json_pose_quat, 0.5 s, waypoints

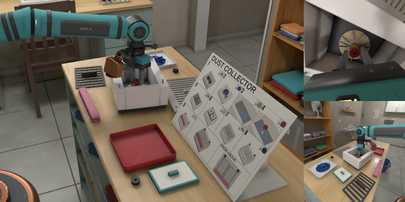R 707 -315 77, 0 0 -100, 7 -100 0, 38. Camera -144 -1240 775, 60 59 -54, 70 -71 1
{"arm": {"position": [0.707, -0.315, 0.077], "rotation": [0.001, -0.999, -0.033, 0.000], "gripper": 0.038}}

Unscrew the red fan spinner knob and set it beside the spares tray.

{"arm": {"rotation": [0.001, -0.999, -0.034, 0.001], "gripper": 0.000}}
